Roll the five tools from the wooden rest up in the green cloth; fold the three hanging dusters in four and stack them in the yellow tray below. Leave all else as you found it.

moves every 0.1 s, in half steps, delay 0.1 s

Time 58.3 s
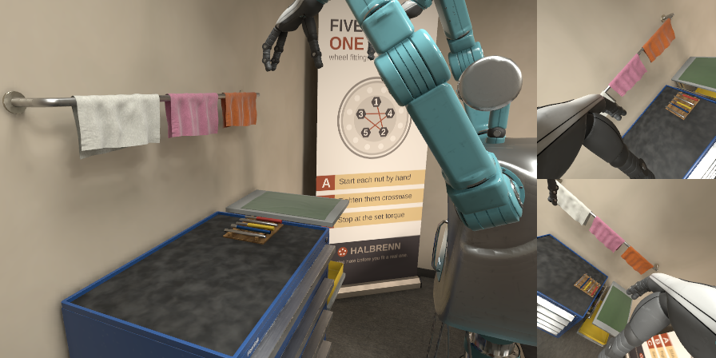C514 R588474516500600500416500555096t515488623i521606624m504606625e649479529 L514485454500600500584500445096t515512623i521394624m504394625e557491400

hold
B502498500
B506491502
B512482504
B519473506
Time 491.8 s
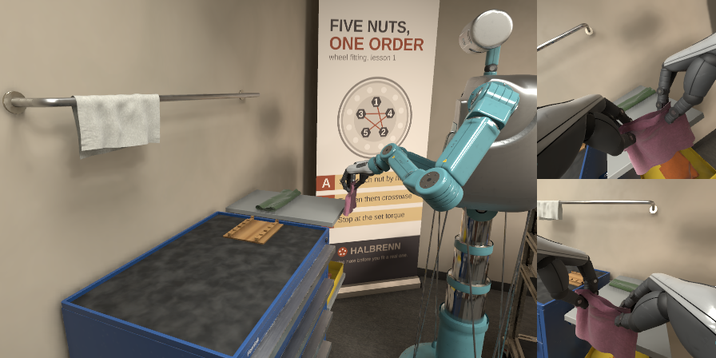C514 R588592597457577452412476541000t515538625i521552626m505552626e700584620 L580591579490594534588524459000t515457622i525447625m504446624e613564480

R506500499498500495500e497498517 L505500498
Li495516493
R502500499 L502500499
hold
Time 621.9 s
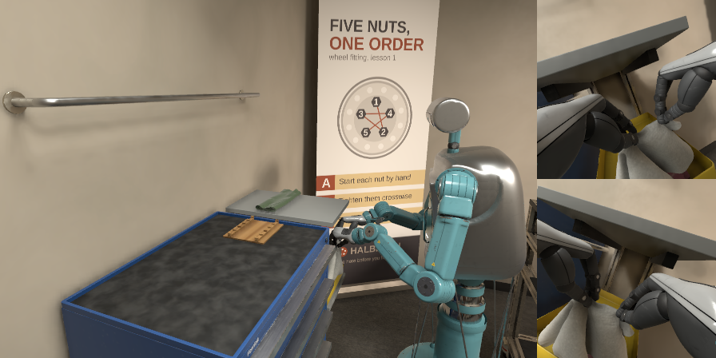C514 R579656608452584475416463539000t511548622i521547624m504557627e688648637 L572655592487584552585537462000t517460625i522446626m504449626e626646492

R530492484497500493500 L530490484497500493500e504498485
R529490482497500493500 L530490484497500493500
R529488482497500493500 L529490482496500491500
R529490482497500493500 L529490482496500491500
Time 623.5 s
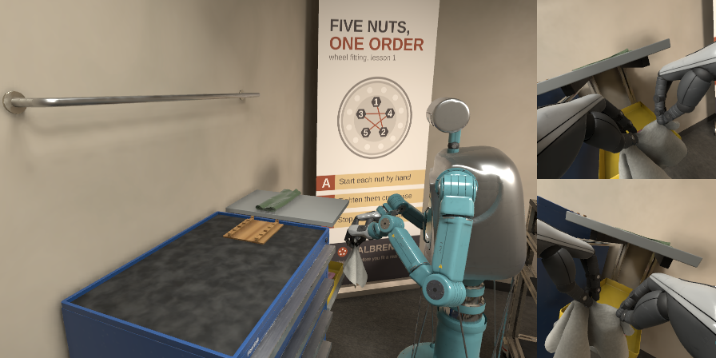C514 R593651599462588471412476540000t511548622i521547624m504557627e692649633 L586651583498588548589524460000t517460625i522446626m504448626e629645486

hold
hold
hold
hold
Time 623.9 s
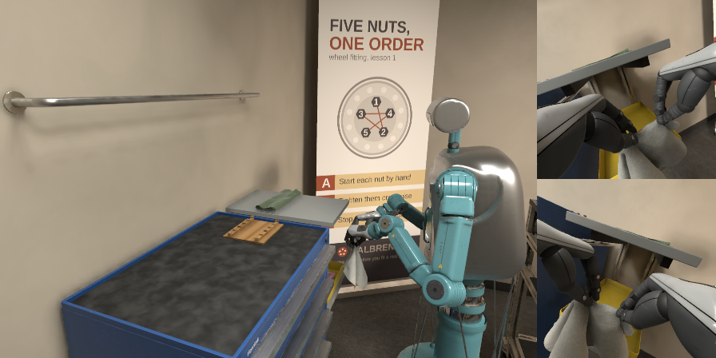C514 R593651599462588471412476540000t511548622i521547624m504557627e692649633 L586651583498588548589524460000t517460625i522446626m504448626e629645486

hold
hold
hold
hold
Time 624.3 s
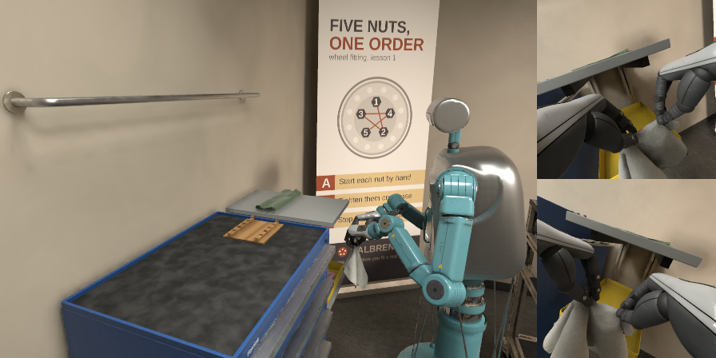C514 R593651599462588471412476540000t511548622i521547624m504557627e692649633 L586651583498588548589524460000t517460625i522446626m504448626e629645486

hold
hold
R500496500 L500494500
R500486500e505492487 L500486500e509492505
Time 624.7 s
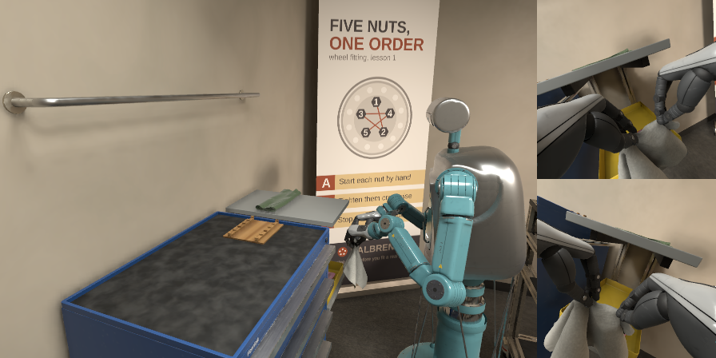C514 R593651599462588471412476540000t511548622i521547624m504557627e692649633 L586651583498588548589524460000t517460625i522446626m504448626e629645486

R500476500e509480476 L500476500e517482508
R502468499e511470475 L502468499e519472507
R502462499e508464479 L502462499e516466506
R500454500e504460480 L500454500499500503500e513462509
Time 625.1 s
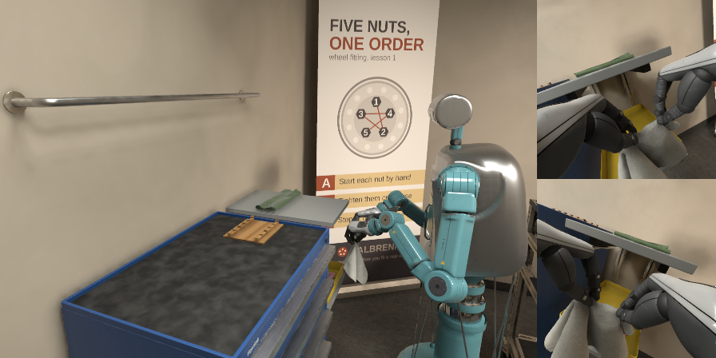C514 R594645599462588471412475540000t511548622i521547624m504557627e693644628 L586645583498588548589524460000t517460625i522446626m504448626e632640488

R500444500e499458478 L500446500e509462511
R500450500e502458484 L500450500e509462509
R500458500e505458487 L500456500e509460505
R500460500e507458490 L500460500e510460502
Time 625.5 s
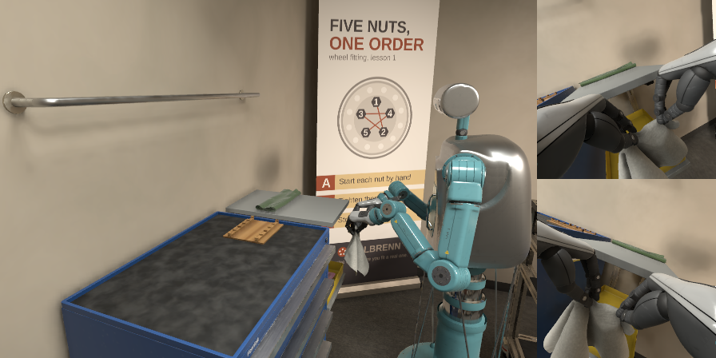C514 R594635599462588471412476540000t511548622i521547624m504557627e693635625 L586635583497588548588525460000t517460625i522446626m504448626e634631490

R500458500501500502500e504456489 L499458498e508458503
R500456500e504456489 L499458498e508458503
R500456500e502456490 L500456500e507458506
R500458500e502456490 L501458502e506458504
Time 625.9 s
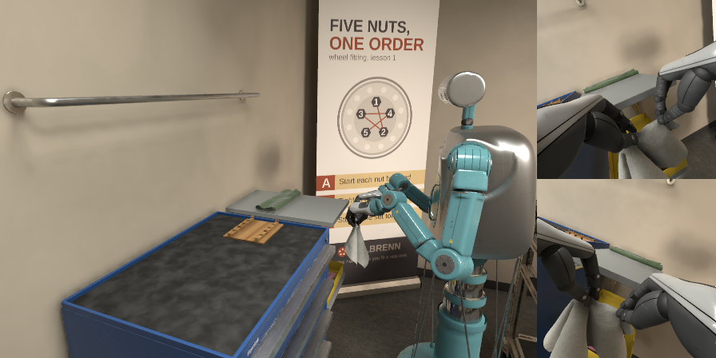C514 R594626599462588471412475540000t511548622i521547624m504557627e694625623 L586625583496588548588525460000t517460625i522446626m504448626e636622491

R500458500e502456490 L500458500e506458504
R500460500e503456492 L500460500e508458503
R500458500e501456493 L500458500e506458504
R500458500e503456492 L500458500e506458504
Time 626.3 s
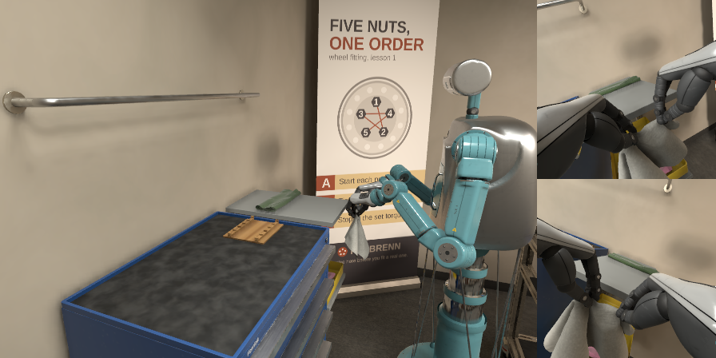C514 R594617599462588471412475540000t511548622i521547624m504557627e695616621 L586617583497588548588525460000t517460625i522446626m504448626e637613492

R500458500e502456490 L500458500e506458504
R500458500e500456491 L500458500e506458504
R501460502e501458493 L500460500e505458502
R501460502e501458493 L500460500e505460502
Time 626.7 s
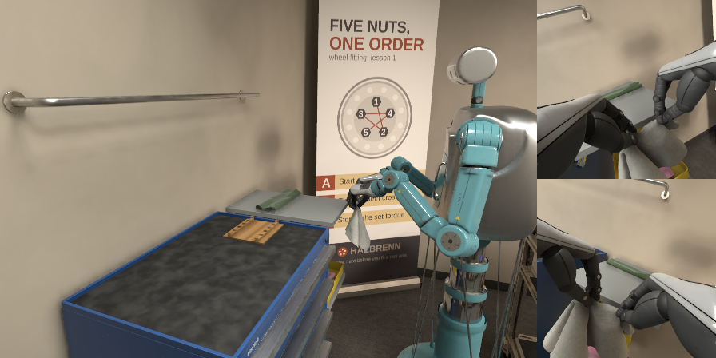C514 R594608599462588471412475540000t511548622i521547624m504557627e696607619 L586607583497588548588525460000t517460625i522446626m504448626e638605492

R500460500499500498500e500458491 L500460500e506460504
R500458500e500458491 L500458500e506458504
R500458500e502456490 L500458500e506458504
R500458500e502456490 L500458500499500498500e506458504
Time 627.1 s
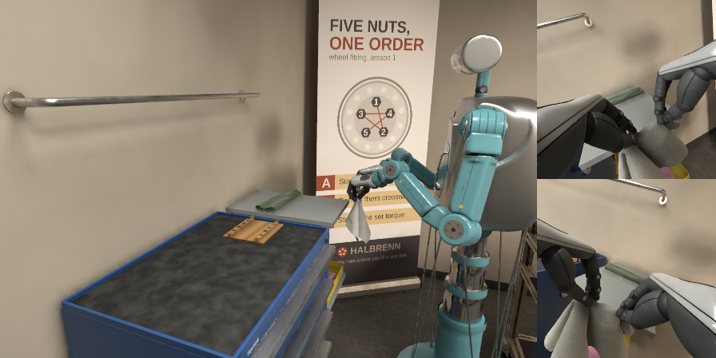C514 R594599599462588471412476540000t511548622i521547624m504557627e696598617 L586599583497588548588525460000t517460625i522446626m504448626e640596493

R500460500e502456490 L500458500e507458506
R500460500e504456489 L500460500e508458503
R500466500e507456490 L500466500e512458501
R500474500e508462490 L499474498e513462501
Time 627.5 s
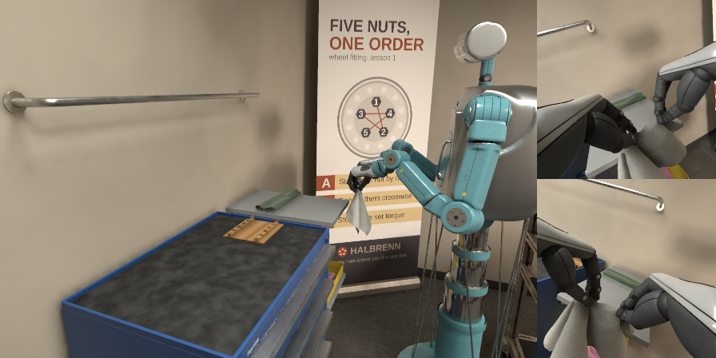C514 R594590599462588471412476540000t511548622i521547624m504557627e697589615 L586590583497588547589524460000t517460625i522446626m504448626e641587494

R500482500e506476489 L499484498e512478501
Re502490490 L500492500e506492504
hold
hold
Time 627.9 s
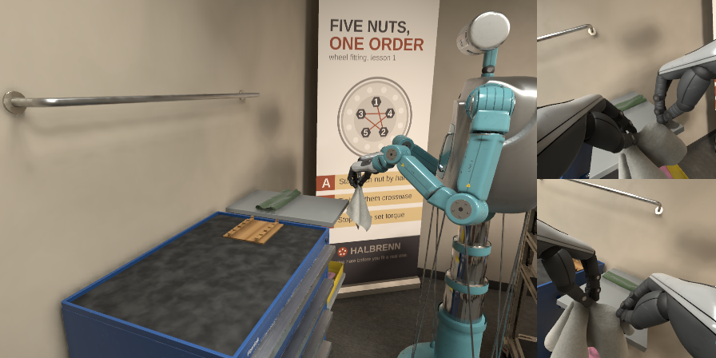C514 R594588599462588470412476540000t511548622i521547624m504557627e698585614 L586587583497588547589524460000t517460625i522446626m504448626e643584494

hold
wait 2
R498494501 L498494501
R496488502e488498517 L496488502
R495480502e480498533 L495480502
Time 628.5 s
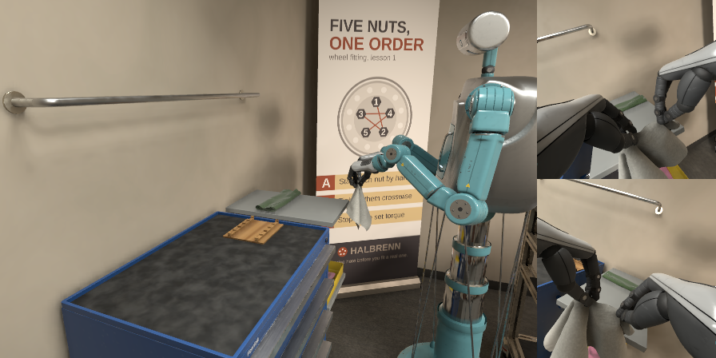C514 R593587599462588471412476540000t511548622i521547624m504557627e696585615 L586587583497588547589524460000t517460625i522446626m504448626e642584495

R493472503e474494540 L493474503
R491464504e465490540 L490464502
R488454503e457486541 L488456503
R485448505e448480550 L485450505
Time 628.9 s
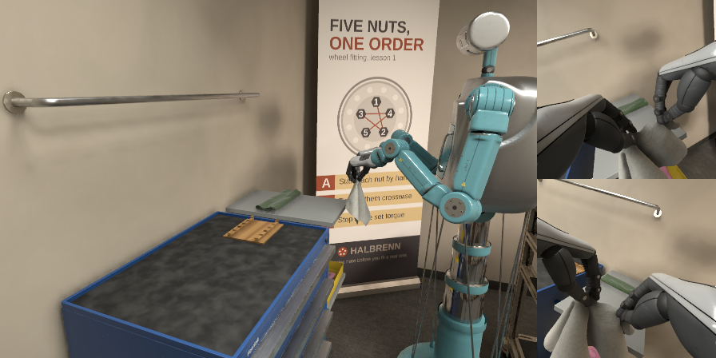C514 R592580600462588471412476540000t511548622i521547624m504557627e689583623 L584580584497588547589524460000t517460625i522446626m504448626e637583498

R479444507e440472556 L481444506
R474444510e437464559 L476444511502502499500
R470444511e436458557 L470446511e440476523
R466448513e438452557 L466448511500500500500e429468512
